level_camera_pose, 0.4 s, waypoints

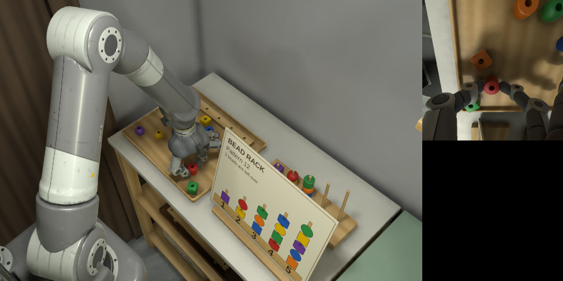R -105 1073 798, 4 100 3, 75 -5 66, 25, tips 0 -27 176, 30 123 159, 0 21 178, -30 124 157. Base. Camera 1116, -4 77 64, 100 5 0
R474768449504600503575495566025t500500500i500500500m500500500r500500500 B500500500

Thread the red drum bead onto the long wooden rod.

R478753451504600503576495565009t500510497i500487510m500485494r500487510 B501500500
